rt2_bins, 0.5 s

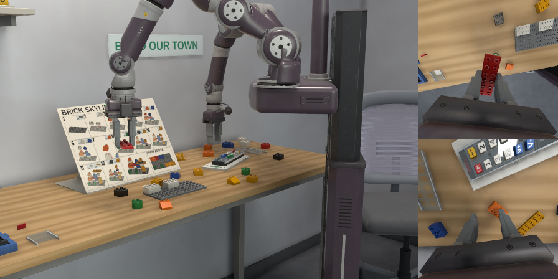R 356 -458 851, 0 0 -100, 44 90 1, 46. L 482 288 982, 0 0 -100, -85 -52 -1, 31. Base. Camera -12 1624 1261, 18 -96 -19, -98 -18 -1

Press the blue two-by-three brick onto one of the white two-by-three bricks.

0 119 81 126 128 128 132 129 128 128 128 128 128 128 255 128 128 128
